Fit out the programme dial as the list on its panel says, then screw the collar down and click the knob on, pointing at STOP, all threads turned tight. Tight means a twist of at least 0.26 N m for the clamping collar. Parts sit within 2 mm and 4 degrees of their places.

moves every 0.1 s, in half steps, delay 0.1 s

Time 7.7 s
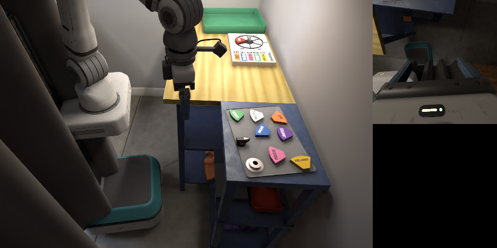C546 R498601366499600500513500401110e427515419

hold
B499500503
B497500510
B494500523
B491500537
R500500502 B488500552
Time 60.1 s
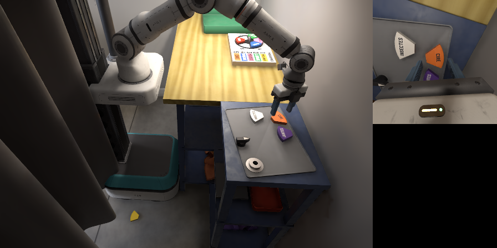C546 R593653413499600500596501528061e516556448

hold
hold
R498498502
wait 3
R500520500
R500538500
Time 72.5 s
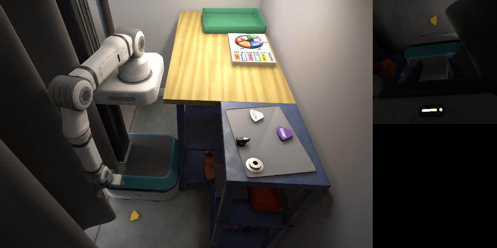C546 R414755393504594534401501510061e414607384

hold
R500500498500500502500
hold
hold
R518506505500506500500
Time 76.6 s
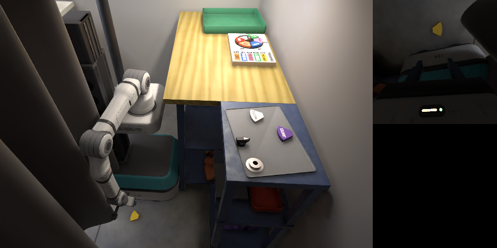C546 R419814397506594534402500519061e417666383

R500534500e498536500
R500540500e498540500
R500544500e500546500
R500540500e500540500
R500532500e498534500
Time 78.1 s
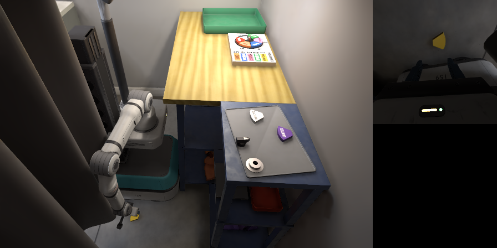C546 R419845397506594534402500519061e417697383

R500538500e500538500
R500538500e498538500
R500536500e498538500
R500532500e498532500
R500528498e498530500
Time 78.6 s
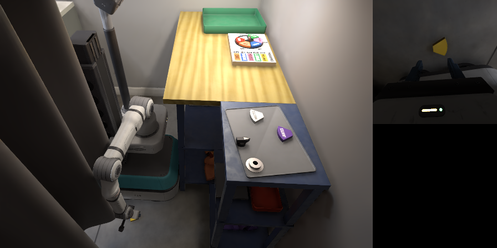C546 R420855397506594534402500519061e417707383

R500522500e498522500
R500514500e498516500
R500508500e498510500
hold
hold
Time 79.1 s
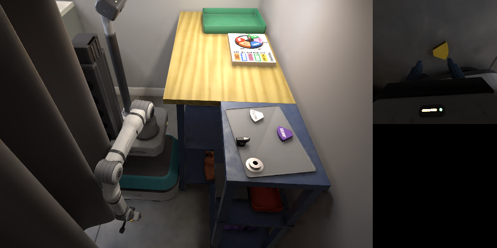C546 R419860397506594534402500519061e417712383

R498504502
R489522517
R478542532
R480554532500502498500
R487554519
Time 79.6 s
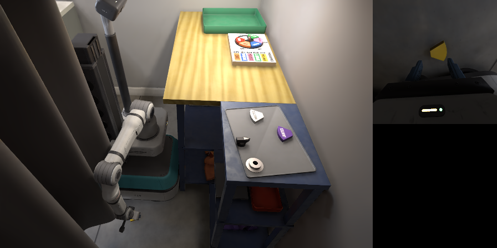C546 R417865400506594534402500519061e415716384

R495544510
R498532504
R500524500
R500518500
R500514500
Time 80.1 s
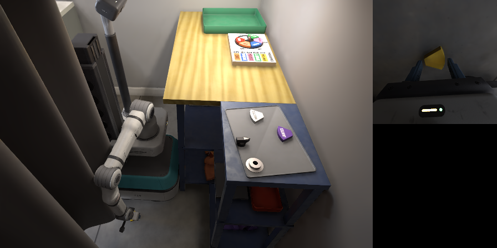C546 R416875403507594534402501520061e412727386

R500508500
R500504500
hold
hold
hold
R500500500500500500486
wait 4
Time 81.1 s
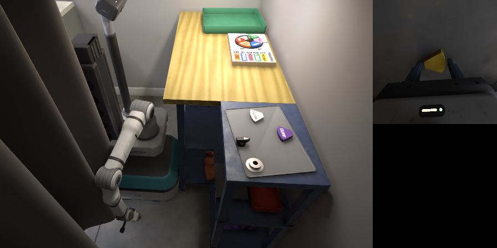C546 R416878403507594533402500520061e412729386

hold
hold
hold
R500494498500500500495
R500486498
R502470496
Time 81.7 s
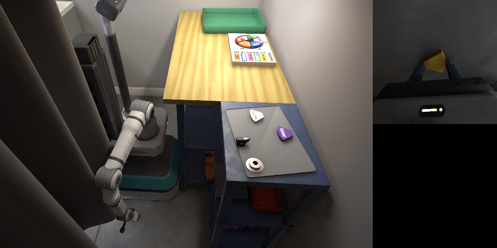C546 R416877403507594533402501520051e412729386

R503454490
R507446483
R513446481
R517452481502498502500
R516462479
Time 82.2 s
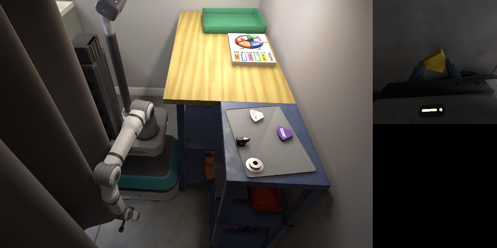C546 R417866400507594533402500520051e414717384

R511476485
R506490494
hold
hold
hold
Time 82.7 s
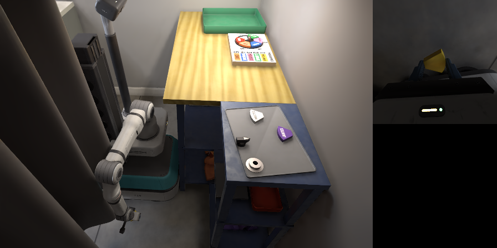C546 R420860397506594534402499519051e417712383

hold
R500494500
R500486500e500486500
R500480500e498478500
R500474500e500474500
R500468500e500470500
R500462500e498462500
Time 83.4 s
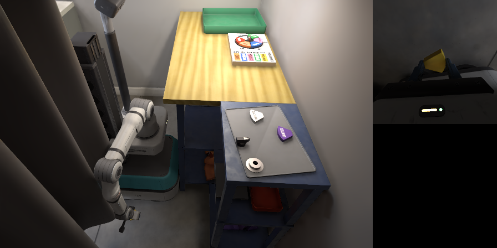C546 R420856397506594534402500519051e417708383

R500456500e498456500
R500450500e498450500
R500444500e498444500
R500442500e498442500
R500448500e498448500
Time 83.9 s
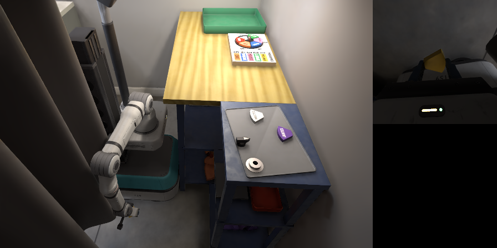C546 R419844396506594534402500519051e417696383

R500452500e498452500
R500454500e500454500
R500452500e500452500
R500452500e500452500
R500454500e498454500
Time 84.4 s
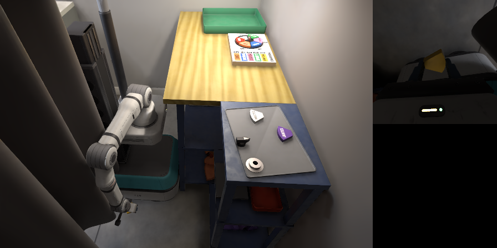C546 R419831396506594534402500519051e417682383

R500454500e498454500
R500454500e498452500
R500452500e500452500
R500452500e500452500
R500454500e500454500
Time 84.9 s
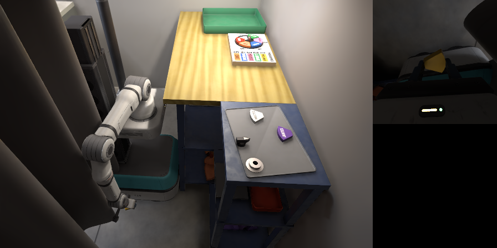C546 R419818396506594534402500519051e417670383

R500454500e500454500
R500452500e500452500
R500452500e500452500
R500452500e500452500
R500456500e500456500
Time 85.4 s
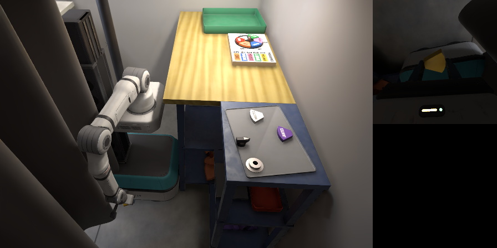C546 R419806397506594534402499519051e417657383

R500454500e500454500
R500454500e500454500
R500452500e500452500
R500454500e500454500
R500456500e500456500
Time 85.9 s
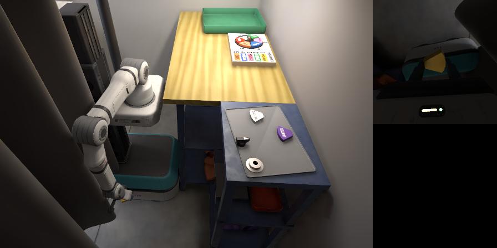C546 R419793397506594534402499519051e417645383

R500456500e500456500
R500454500e500454500
R500452500e500452500
R500454500e500454500
R500454500e500454500
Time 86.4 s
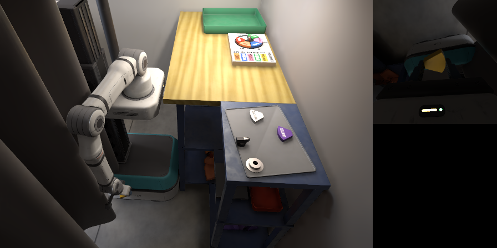C546 R419781396506594534402499519051e417633383

R500454500e500454500
R502454500e500454500
R502454500e500454500
R500456500e498456500
R500460500e498460500
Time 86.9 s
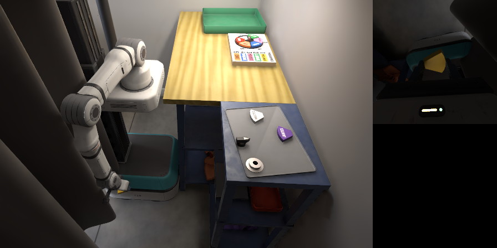C546 R420769396506594534402500519051e417621383

R500468500e498468500
R500474500
R500480500e500480500
R500486500
hold
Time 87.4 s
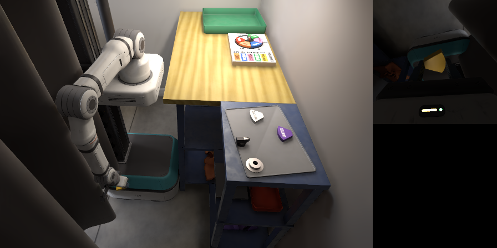C546 R419761396506594534402500519051e417613383

hold
hold
hold
R512476495
R527452490500498500500
R545422485500496500500
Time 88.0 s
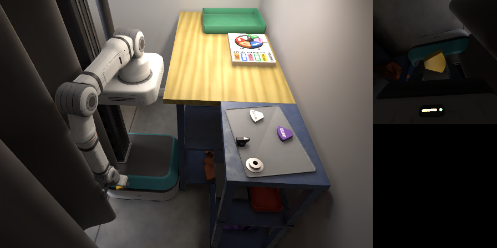C546 R422756395506594534402499518051e420608383

R555404486500496498500
R561392487500496498500
R564392491500496500500
R564392495500496500500
R564392499500496498500
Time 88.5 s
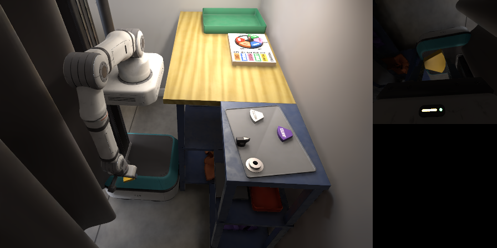C546 R436732392504594533401499515051e432587385

R564394503500494498500
R567394507
R565394513502496500500
R563394517502496500500
R562396523502496498500
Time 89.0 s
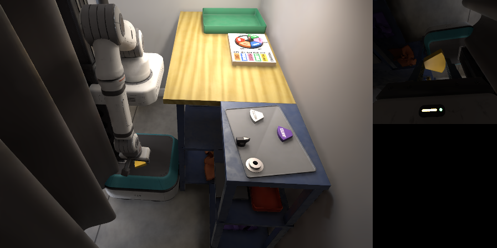C546 R453704394503594533401500511051e447560396

R562396527500496498500
R563396533
R563398537502498500500
R563404543502498500500
R566408549502496500500
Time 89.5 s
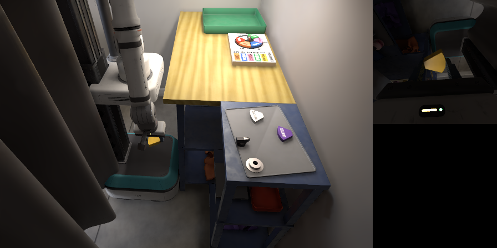C546 R470676402503594533400500508051e457538417

R569416559
R569426569
R564440583
R556452598
R550466609
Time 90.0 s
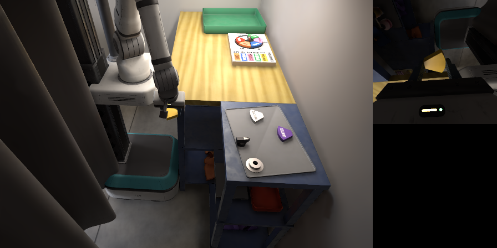C546 R487657421502594533400500506051e461524442

R546478611
R546498601
R543514587
R533522564
R521520543
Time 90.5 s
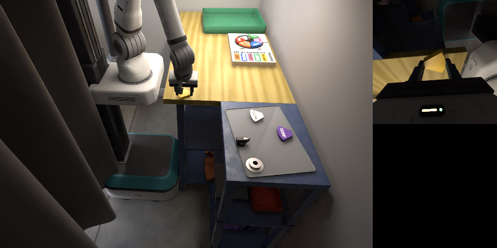C546 R499655446502594533400499506051e463519458

R511512519
R504506506
hold
hold
R500512500
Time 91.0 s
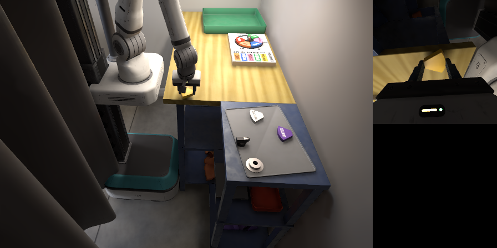C546 R501657450502594534400500506051e467519459

R500524498502500500500
R502526498
R500518498
R500512500
R500508500
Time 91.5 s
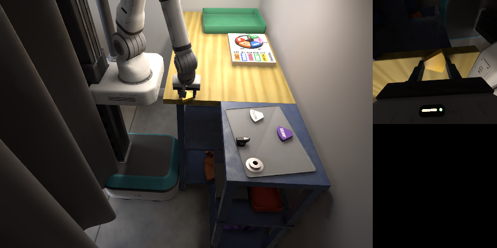C546 R501662450502594535400500506051e471522455

hold
hold
R500502500500500500511
hold
hold
hold
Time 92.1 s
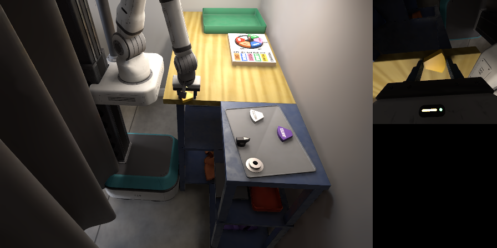C546 R501663450502594534400500506061e472522454

R500490496
R499476488
R496470472508494497500
R494478452523484488500
R494488440537474481500
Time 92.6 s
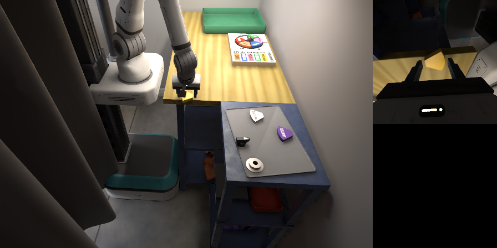C546 R501659448502593536400501505062e469521454

R492494444546468474500
R491496461550466470500
R492496471550464468500
R494494478547464464500
R495494488547466460500
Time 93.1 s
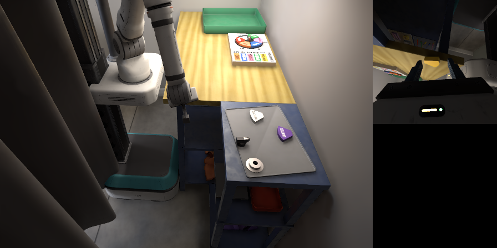C546 R499657435507570571405527483062e472533430

R498496496545470457500
R500498502540472451500
R500502504534476445500
R500508506530482442500
R500512504528486440500
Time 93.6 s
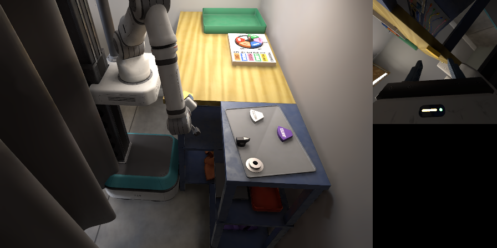C546 R499656434506535594433571478062e477550412

R500516504525490436500
R500518506523492438500
R500520506522492444500
R500518506519492454500
R500512504514494467500
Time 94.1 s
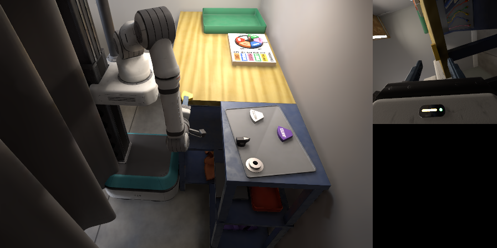C546 R499660435509508599483598493062e480567402

R498506502508496479500
hold
hold
hold
R501500514500500500465
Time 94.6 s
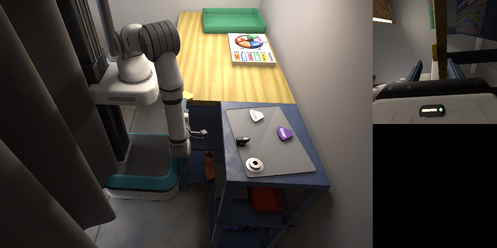C546 R499662435506500600500600500062e483573400

R502500526
R503500534
R501500536
R500500532
R500500524
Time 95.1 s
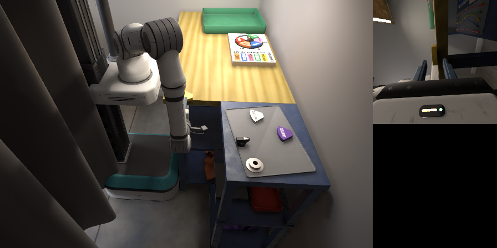C546 R499662442506500600500600500034e485571402

R501500514
R501498508
R500498504
R500500502
hold
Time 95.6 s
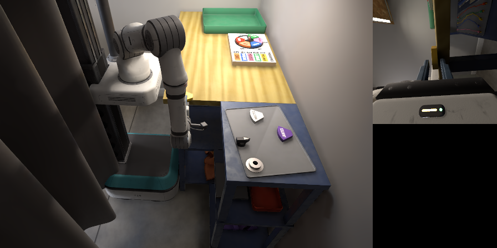C546 R499662446506500600500600500027e486571403

hold
R500500500500500500482
hold
hold
hold
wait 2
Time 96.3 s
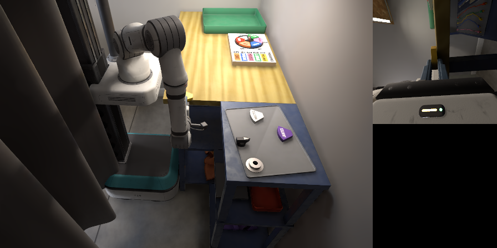C546 R499662446506500600500600500013e486571403

R500498500
R500492498500500500495
R500482496500500502500
R500472496501500516500
R500466500503500534500
R500466500504500560500
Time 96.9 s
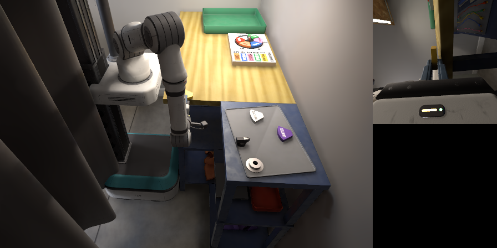C546 R499659445506500600495600500013e485568404

R500468500504500582500
R500474500505500598500
R500480502506500606500
R500488500508500612500
R500492500509500614500
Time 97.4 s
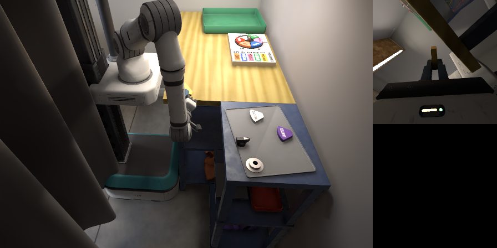C546 R499651445506500600428570504013e483561407

R500498500507500614500
R500500500505500614500
R500500500507500614500
R500502500507502614500
R500506500506502612500
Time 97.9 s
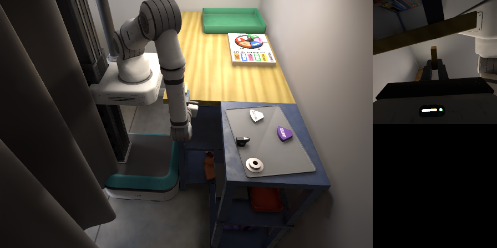C546 R499651445506500600404473505013e483561408

R498508500506500610500
R500512500506500604500
R500516500505500596500
R500522500504500582500
R500528500503500564500
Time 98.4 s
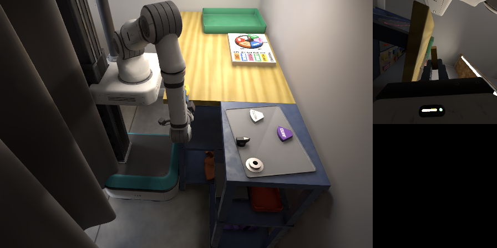C546 R499653445506499600467405502013e484563406

R500530500501500538500
R500528500499500518500
R500522502501500508500
R500516504
R500510502
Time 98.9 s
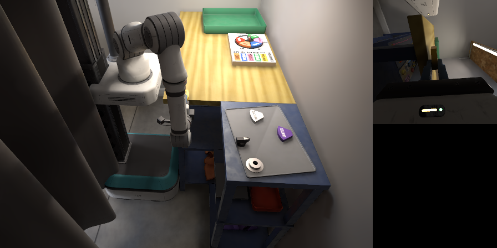C546 R499661446506500600500400500013e486569404

R500506500
R500504500
hold
hold
R504496500
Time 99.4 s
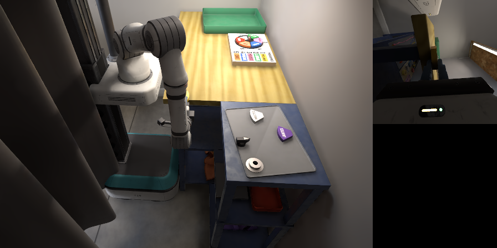C546 R499662446506499600500400499013e486571403

R510492499
R526492500
R540496499
R542502499
R530504498
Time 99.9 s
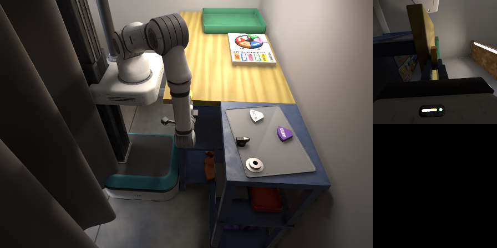C546 R504661446506500600500400500013e489570405

R516504499
R506506500
R502504500
hold
hold
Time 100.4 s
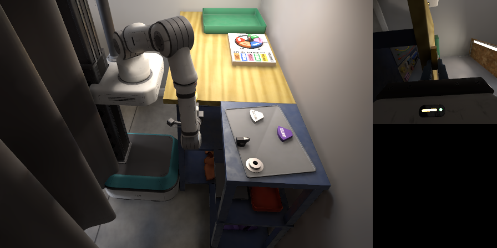C546 R509662445506499600500400499013e492572406

R500500500500500500540
R500500500500500500540
R500500500500500500540
R500500500498500500540
R500500500500500500533
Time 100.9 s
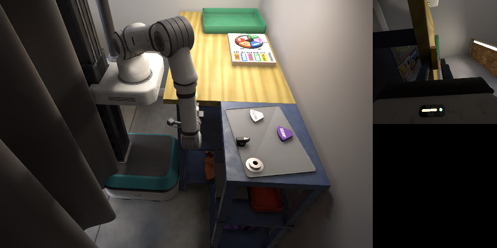C546 R509662445506499600500400499032e492572406

hold
R500500500500500500500
hold
hold
hold
R499500492
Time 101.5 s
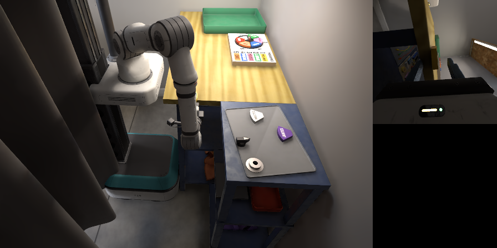C546 R509662445506500600501400500060e492572406

R498500476
R497498464
R497498458
R497490460493498488500
R497480466480496467500
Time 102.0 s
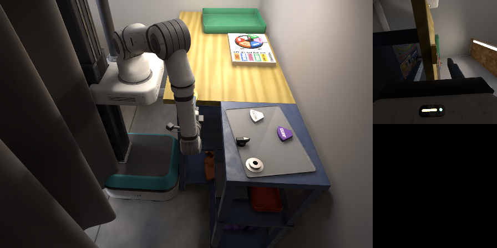C546 R508662438506500600500400500060e490573404

R498472476468492450500
R497474486464488445500
R499480492462486443500
R502482496460484443500
R500486496458482443500
